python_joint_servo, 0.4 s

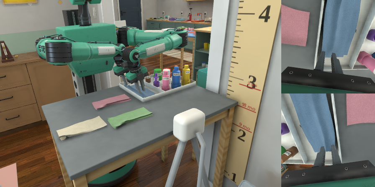R joints 97 5 -99 122 85 -68 120, 329 116 49, 0 23 -97, -3 -97 -23, 18. L joints 91 30 -95 116 88 -99 -95, 479 115 48, 0 23 -97, 1 97 23, 18. Torso joints 514. Base. Camera 1348 -435 489, -77 48 -41, 55 83 -5
right.servo_j([1.697, 0.093, -1.726, 2.136, 1.482, -1.179, 2.092])
right.gripper.move(0.018)
left.servo_j([1.596, 0.522, -1.658, 2.019, 1.533, -1.727, -1.659])
left.gripper.move(0.018)
torso.move(0.514)
base.move(0.000, 0.000, 0.000)

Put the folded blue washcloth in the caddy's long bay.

right.servo_j([1.726, 0.021, -1.713, 2.059, 1.580, -1.255, 2.064])
left.servo_j([1.585, 0.603, -1.617, 2.053, 1.543, -1.670, -1.706])
